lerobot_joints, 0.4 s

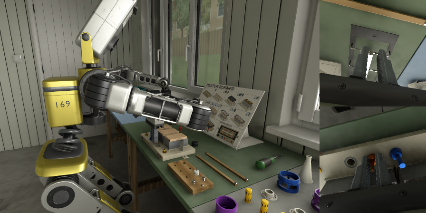R joints 72 18 -88 119 73 -95 98, 294 -9 37, 0 0 -100, -3 100 0, 12. L joints 96 52 -106 90 -92 71 -140, 516 293 65, 15 0 -99, -2 100 -1, 17. Torso joints 300. Base. Camera -6 -779 398, 38 89 -23, 92 -39 -1
{"right_j1.pos": 72.4, "right_j2.pos": 18.0, "right_j3.pos": -88.3, "right_j4.pos": 119.1, "right_j5.pos": 73.4, "right_j6.pos": -94.7, "right_j7.pos": 98.4, "right_grip.pos": 10, "left_j1.pos": 95.7, "left_j2.pos": 52.5, "left_j3.pos": -106.3, "left_j4.pos": 90.1, "left_j5.pos": -91.8, "left_j6.pos": 71.3, "left_j7.pos": -140.5, "left_grip.pos": 15, "t1.pos": 300.4, "forward.pos": 0.0, "left.pos": 0.0, "turn_left.pos": 0.0}

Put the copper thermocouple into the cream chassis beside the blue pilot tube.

{"right_j1.pos": 72.2, "right_j2.pos": 17.6, "right_j3.pos": -88.8, "right_j4.pos": 118.6, "right_j5.pos": 73.1, "right_j6.pos": -94.8, "right_j7.pos": 98.4, "right_grip.pos": 27, "left_j1.pos": 95.7, "left_j2.pos": 52.5, "left_j3.pos": -106.3, "left_j4.pos": 90.0, "left_j5.pos": -91.7, "left_j6.pos": 71.3, "left_j7.pos": -140.5, "left_grip.pos": 15, "t1.pos": 300.3, "forward.pos": 0.0, "left.pos": 0.0, "turn_left.pos": 0.0}
